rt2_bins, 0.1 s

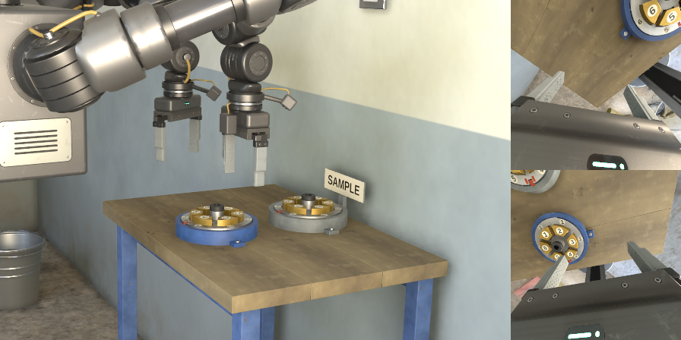R 444 -158 148, 0 0 -100, -6 -100 0, 110. L 464 151 132, 0 0 -100, -90 -44 0, 110. Base. Camera -367 -1484 500, 52 83 -22, 85 -53 3

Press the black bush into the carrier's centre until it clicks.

1 128 128 128 128 128 128 0 128 128 128 128 128 128 0 128 128 128
